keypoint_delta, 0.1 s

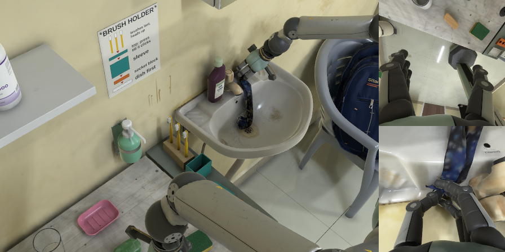R 227 1135 1281, -44 86 28, -67 -10 -74, 0, tips 0 -6 144, 23 -5 143, 0 11 149, -23 -5 144. L -30 921 380, 0 100 0, 53 0 85, 126, tips 0 76 145, 23 -74 147, 0 -74 147, -23 -74 147. Base. Camera 1259, 1 75 66, 100 -1 0

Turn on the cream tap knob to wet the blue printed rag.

R493506493501500500501500500t500507497i500501502m500487495r500500500 L500500502500500500500499500 B500500500
